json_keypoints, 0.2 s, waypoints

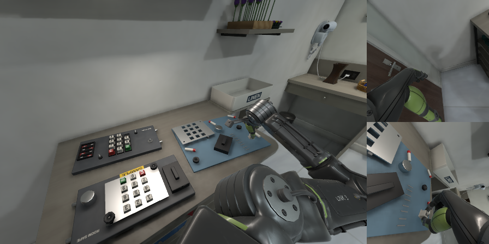R 89 -648 67, -34 -22 -92, 54 -84 1, 4, tips 15 34 124, 15 62 125, 7 44 67, -10 40 59, -21 39 53. L 383 444 227, 0 0 -100, -100 0 0, 96, tips 15 12 123, 21 -106 124, 4 -106 125, -13 -107 122, -28 -104 102. Base. Head -54 35. Camera 69 -72 476, 48 -66 -58, -81 -58 0
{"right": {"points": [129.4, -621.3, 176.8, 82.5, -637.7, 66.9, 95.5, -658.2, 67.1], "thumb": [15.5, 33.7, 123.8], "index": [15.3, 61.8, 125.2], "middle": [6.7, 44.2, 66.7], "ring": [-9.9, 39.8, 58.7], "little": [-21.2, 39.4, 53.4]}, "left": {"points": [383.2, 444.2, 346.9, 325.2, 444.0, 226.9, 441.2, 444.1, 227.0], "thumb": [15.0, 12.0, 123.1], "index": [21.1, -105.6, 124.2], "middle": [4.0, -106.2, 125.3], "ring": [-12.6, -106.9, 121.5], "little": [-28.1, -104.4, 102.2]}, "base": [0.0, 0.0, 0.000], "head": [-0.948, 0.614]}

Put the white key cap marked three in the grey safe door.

{"right": {"points": [166.4, -590.5, 193.5, 123.5, -614.9, 83.6, 136.8, -629.9, 83.6], "thumb": [16.3, 43.8, 120.5], "index": [16.7, 51.1, 122.0], "middle": [6.7, 44.2, 63.7], "ring": [-9.5, 40.7, 57.3], "little": [-21.2, 40.4, 51.4]}, "left": {"points": [383.4, 444.4, 346.8, 325.2, 444.2, 226.9, 441.2, 444.3, 226.8]}, "base": [0.0, -0.2, 0.000]}
